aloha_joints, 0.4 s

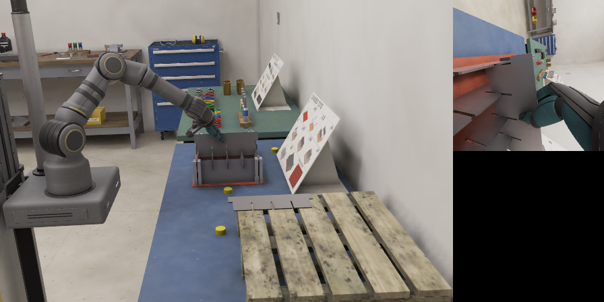R joints -54 41 -31 92 -83 -36 31, 533 351 917, 57 10 -81, -11 99 5, 0, tips 13 34 104, 20 45 106, 5 44 105. Torso joints 532. Base. Camera 492 -1344 1444, 3 95 -32, 100 -5 -3
[-0.938, 0.720, -0.540, 1.601, -1.444, -0.629, 0.546, 0.00, 0.013, 0.034, 0.104, 0.020, 0.045, 0.106, 0.005, 0.044, 0.105, 0.532, 0.000, 0.000, 0.000]

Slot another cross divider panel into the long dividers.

[-0.925, 0.750, -0.521, 1.605, -1.388, -0.624, 0.486, 0.00, 0.012, 0.052, 0.096, 0.018, 0.036, 0.102, 0.004, 0.035, 0.100, 0.532, 0.000, 0.000, 0.000]
